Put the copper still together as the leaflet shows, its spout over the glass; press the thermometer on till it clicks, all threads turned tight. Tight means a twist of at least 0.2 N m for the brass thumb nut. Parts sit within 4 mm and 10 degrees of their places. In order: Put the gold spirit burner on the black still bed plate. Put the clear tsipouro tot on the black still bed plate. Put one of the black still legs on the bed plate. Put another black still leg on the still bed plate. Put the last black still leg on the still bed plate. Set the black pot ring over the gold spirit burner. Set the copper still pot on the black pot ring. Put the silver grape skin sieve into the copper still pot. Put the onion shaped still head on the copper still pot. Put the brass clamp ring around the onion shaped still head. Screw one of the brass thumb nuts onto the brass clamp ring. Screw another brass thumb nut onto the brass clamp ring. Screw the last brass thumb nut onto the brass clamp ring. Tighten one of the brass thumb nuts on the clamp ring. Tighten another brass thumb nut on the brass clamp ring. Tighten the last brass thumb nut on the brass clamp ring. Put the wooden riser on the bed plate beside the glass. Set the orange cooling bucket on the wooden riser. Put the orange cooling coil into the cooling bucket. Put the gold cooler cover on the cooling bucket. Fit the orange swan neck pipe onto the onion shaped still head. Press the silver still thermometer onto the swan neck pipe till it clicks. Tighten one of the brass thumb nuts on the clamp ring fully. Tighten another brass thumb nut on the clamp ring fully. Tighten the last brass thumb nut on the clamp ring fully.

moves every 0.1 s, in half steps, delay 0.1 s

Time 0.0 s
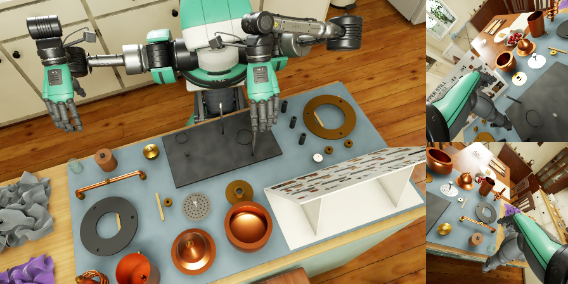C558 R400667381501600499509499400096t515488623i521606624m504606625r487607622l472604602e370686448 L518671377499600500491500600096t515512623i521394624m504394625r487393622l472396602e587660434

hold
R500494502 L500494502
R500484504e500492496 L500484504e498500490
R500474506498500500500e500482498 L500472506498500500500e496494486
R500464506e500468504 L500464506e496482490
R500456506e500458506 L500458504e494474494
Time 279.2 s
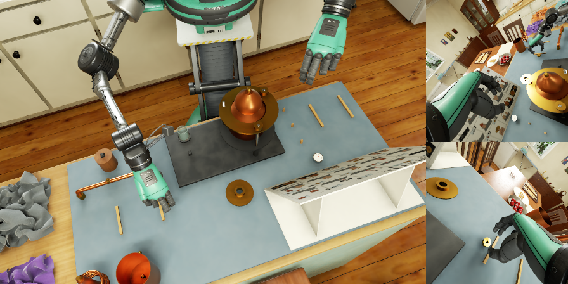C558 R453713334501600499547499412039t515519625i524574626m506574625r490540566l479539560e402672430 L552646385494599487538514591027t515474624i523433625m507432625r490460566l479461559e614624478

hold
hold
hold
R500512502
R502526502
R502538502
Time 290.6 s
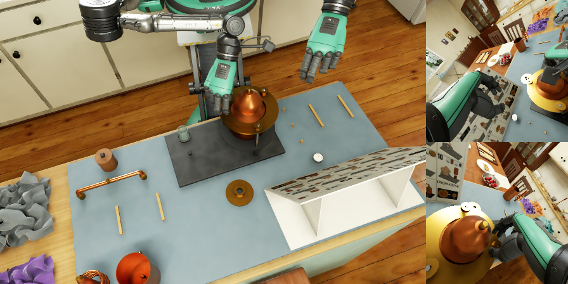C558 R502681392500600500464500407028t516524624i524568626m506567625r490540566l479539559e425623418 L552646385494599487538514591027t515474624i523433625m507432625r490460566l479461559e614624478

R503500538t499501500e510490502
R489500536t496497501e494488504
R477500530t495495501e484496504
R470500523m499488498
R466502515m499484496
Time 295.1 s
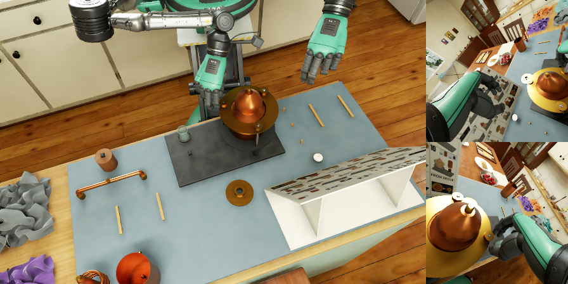C558 R494682397500600500464500407026t515526624i524567625m506567626r490540566l479539559e418624420 L552646385494599487538514591027t515474624i523433625m507432625r490460566l479461559e614624478

Ri500501500
hold
R500500490e500492502
R499498474
R503498468
R513500474
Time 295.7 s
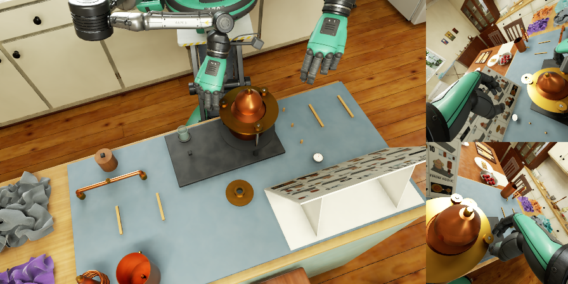C558 R494682395500600500464500407027t515526624i524568626m506568626r490540566l479539559e418623420 L552646385494599487538514591027t515474624i523433625m507432625r490460566l479461559e614624478

R524500480t502504500
R532500487t506507500
R536500497t511510500
R536500511t514513499
R526500525t511515498
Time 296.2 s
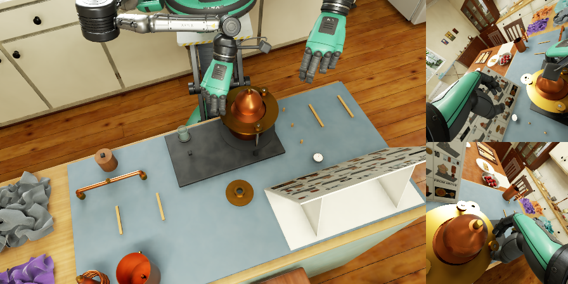C558 R500682392500600500464500407035t509517625i524568626m506568626r490540566l479539559e424623418 L551646385495599487538514591027t515474624i523433625m507432625r490460566l479461559e614624478

R511500536t503505499
R495498538t498498500
R481500534t496496501
R473502525t497496501m499490497e480492506
R470502519m498485496
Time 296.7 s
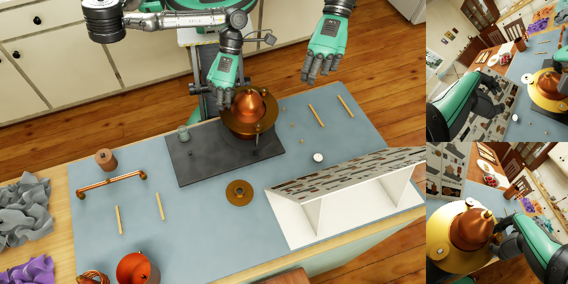C558 R502681398500600499464499407031t517528624i524569626m508580628r490540566l479539559e426623418 L552646384494599487538514591027t515474624i523433625m507432625r490460566l479461559e614624478

R468502509t499499500i498493499m499484496
R468502493i497488498m499488496
R476500478i497487498m500499500
R489500464i498491498m500504501
R503500462i500499500
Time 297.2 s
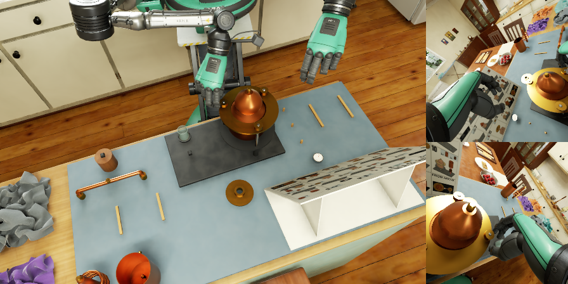C558 R494682397500600500464500407023t515526624i523566625m506563623r490540566l479539559e418623420 L552646385494599487538514591027t515474624i523433625m507432625r490460566l479461559e614624478

R517500470i501503501m500503501
R524500480i501504501
R532500489t507506500
R536500499t512509500
R534500511t515512499
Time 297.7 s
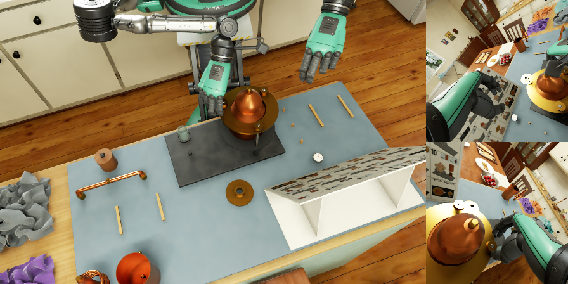C558 R498682392500600501464500407035t504517624i524567625m506567625r490540566l479539559e422624419 L551646385495599487538514591027t515474624i523433625m507432625r490460566l479461559e614624478

R526500523t512514498
R511500536t503505499e516492500
R495498538t497499500e502492502
R481500534t495496501e490494504
R473502527m499490498
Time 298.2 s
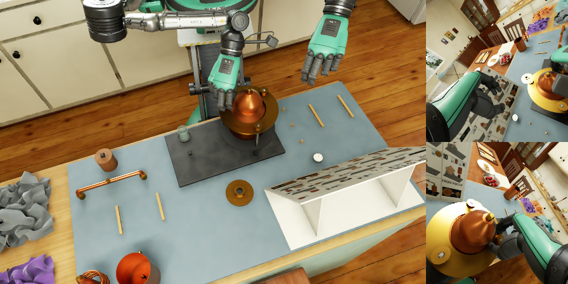C558 R503682397500600499464500407027t519529624i524568625m507576627r490540566l479539559e427623418 L552646384494599487538514591027t515474624i523433625m507432625r490460566l479461559e614623478

R470502519m499485497
R466502509i498493499m499484496
R468502493i497488498m500487496
R476500478i497487498m500498499
R489500464i498491498m500504501
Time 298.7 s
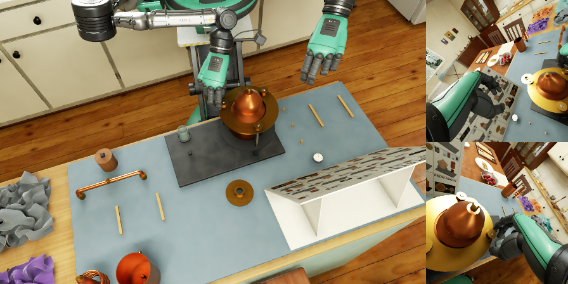C558 R495682398500600500464500407026t515526624i524571626m506563624r490540566l479539559e419623419 L552646385494599487538514591027t515474624i523433625m507432625r490460566l479461559e614624478

R503500462i500499500
R517500470i501503501
R524500480i501504501m500502501
R532500489t507506500
R536500499t513508500
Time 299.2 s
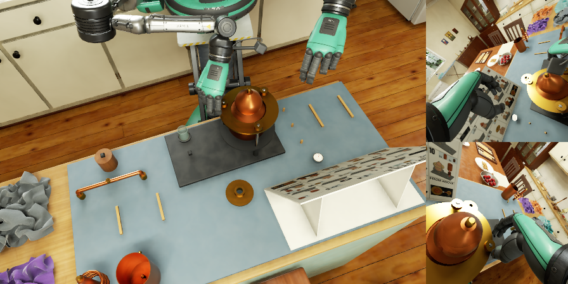C558 R496682391500600501464500407032t505519624i524566625m506567625r490540566l479539559e420624419 L551646385494599487538514591027t515474624i523433625m507432625r490460566l479461559e614624478

R536500511t515512500
R526500523t512514498e524492498
R511500536t503505499e516492500
R495498538t497499500e500492502
R481500534t495496501m500497499e486500502
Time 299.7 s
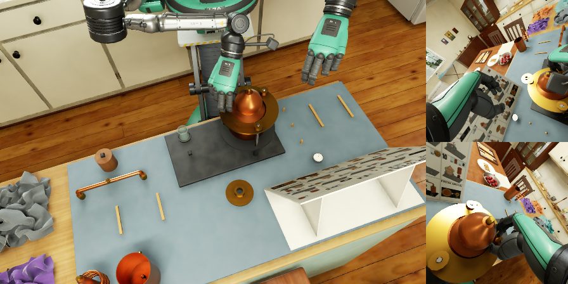C558 R503682396500600500464500407024t520530624i524567625m506571626r490540566l479539559e427623418 L552646384494599487538514591027t515474624i523433625m507432625r490460566l479461559e614624478

R471502525m499490498e476500504
R470502519m499485497
R466504509m499484496
R468502493i497489499m500488496
R476502478i497487498m500498499
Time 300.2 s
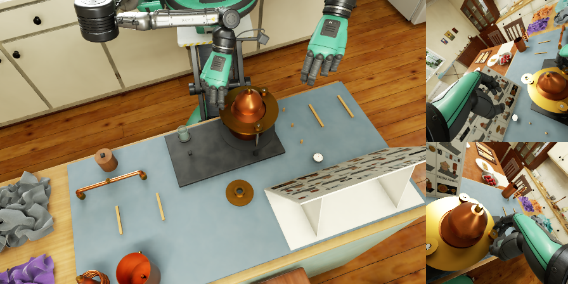C558 R497682399500600499464500407030t515526625i526576626m506566625r490540566l479539559e421623419 L552646384494599487538514591027t515474624i523433625m507432625r490460566l479461559e614623478

R489500464i498491498m500504501
R503500462i500499500m500505502
R517500470i501503501
R526500481i501504501
R532500489t507506500m500501500
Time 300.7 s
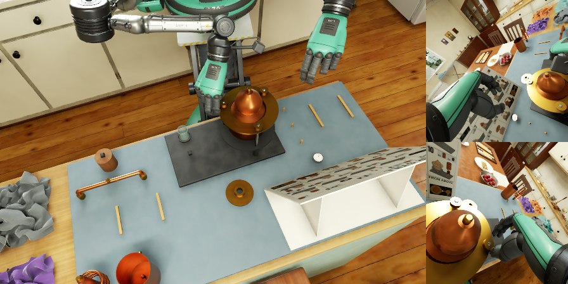C558 R495682392500600501464500407030t509521625i523565625m506567625r490540566l479539559e419624419 L552646385494599487538514591027t515474624i523433625m507432625r490460566l479461559e614623478

R536500499t513508500
R534500511t515512499
R526500523t512514498e524492498
R511500536t502505499
R495498538t497498501
